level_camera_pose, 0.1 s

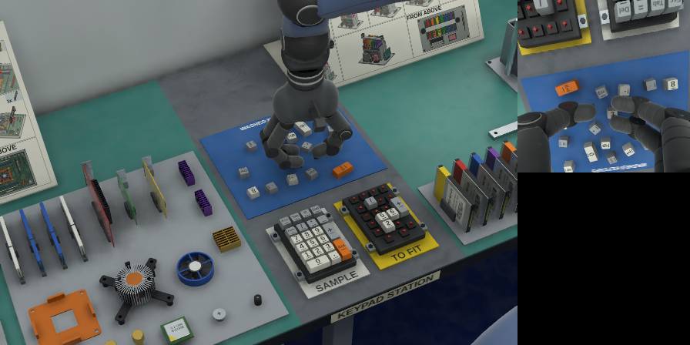R 47 1084 1091, 1 100 -1, -98 1 -20, 18, tips 0 -22 158, 15 19 160, -15 20 160. Camera 1964, -2 72 70, 100 3 0
R512771523501600499402501480018t500500500i500500500m500500500

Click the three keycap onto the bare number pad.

R507773527500600500401500483019
